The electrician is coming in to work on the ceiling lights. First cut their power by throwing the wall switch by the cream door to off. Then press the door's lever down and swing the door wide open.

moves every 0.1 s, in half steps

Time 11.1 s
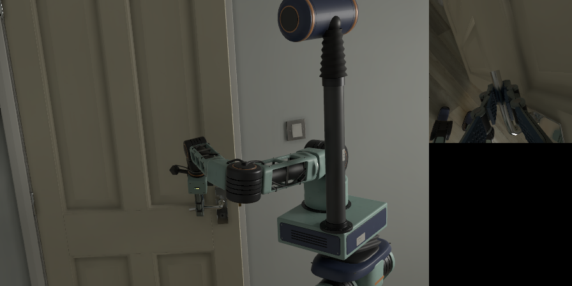C514 R473672701497589546509455589013e506612588

R495500481
hold
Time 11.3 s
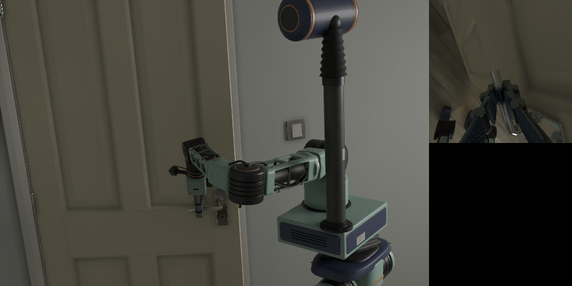C514 R473672699498589545510455589013e508613586

hold
R498502501500496500528
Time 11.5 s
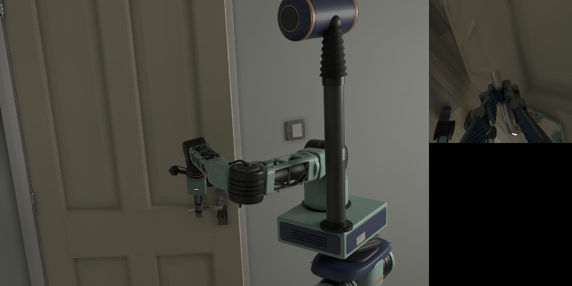C514 R473672700497589546510455589014e508613587

hold
hold
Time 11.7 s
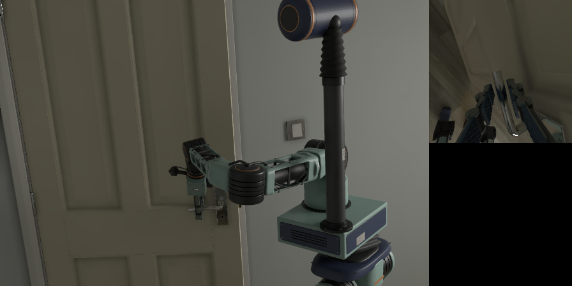C514 R472672699497589546509455589033e508613586

hold
hold
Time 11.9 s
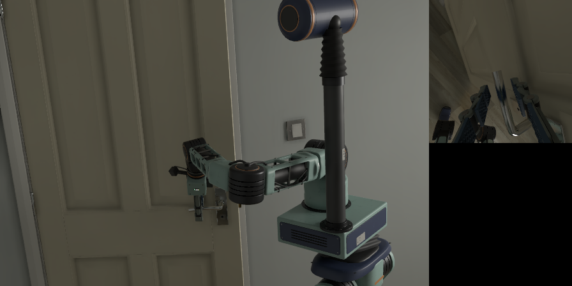C514 R472672699497589545509455589041e508613586

hold
R500496500
R501478491
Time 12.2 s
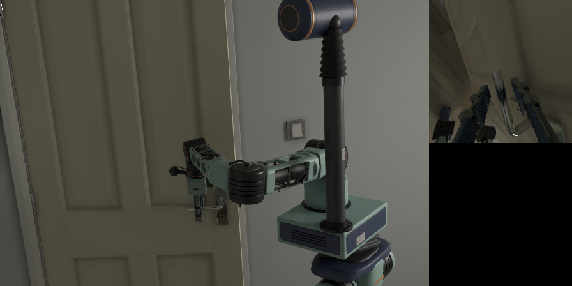C514 R472672699497589545509455589041e508612586

R503458480
R515442471496500501500e523468483
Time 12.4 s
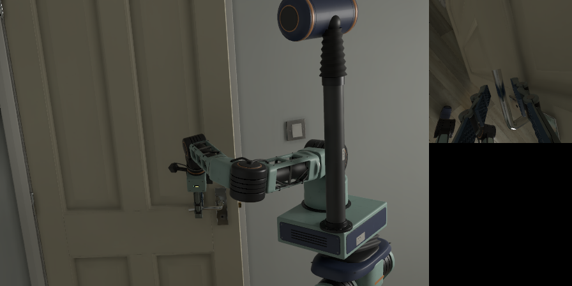C514 R473668697497589545509455589041e510610585

R532434471493500503500e525458486
R559438480488500502500e523444493
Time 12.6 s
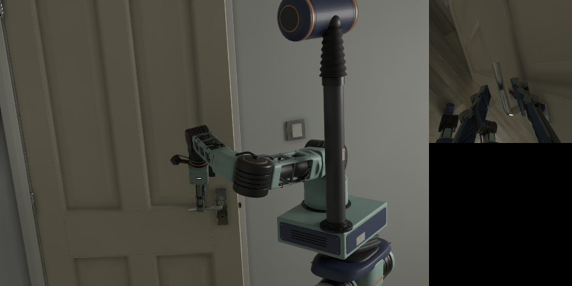C514 R476661694496590543509457590041e513606583

R582444491482500504500e518428504
R595450497479502508500
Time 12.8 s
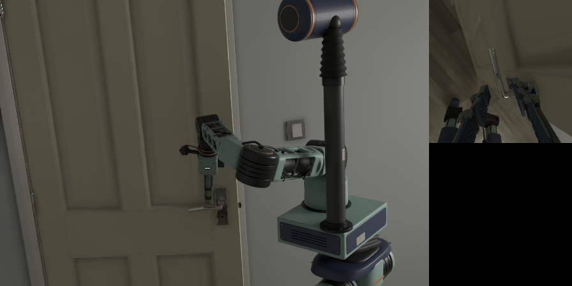C514 R484654693494592538509463592041e515598583

R601450496479502506500
R601452496479500506500
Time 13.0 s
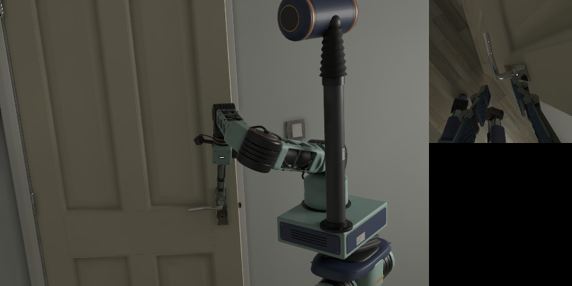C514 R495649692491595530511471595041e517588585

R601452496479500506500
R603452500479502506500
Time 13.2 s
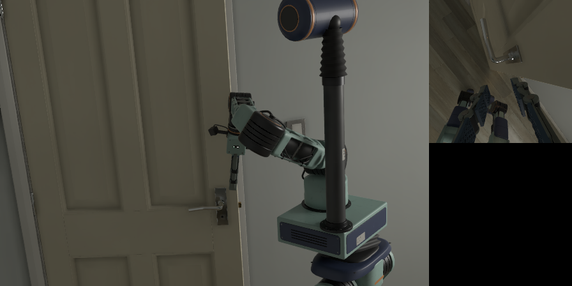C514 R503645692488596524511477597041e520579588

R601452507479502506460
R593454527480502503460
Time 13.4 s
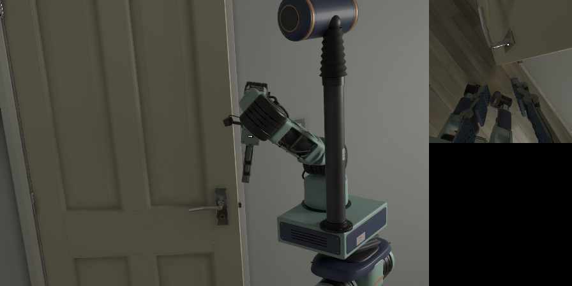C514 R517638692484598515512487598041e521569594

R583458550482504503460
R563466577485504501500
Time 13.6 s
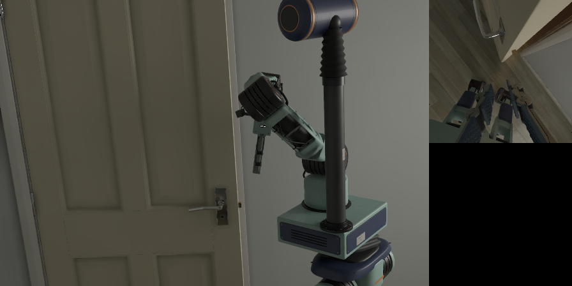C514 R524635695483598509513493599026e521559605

R543474599490504502500
R522482611494506500500e523428630
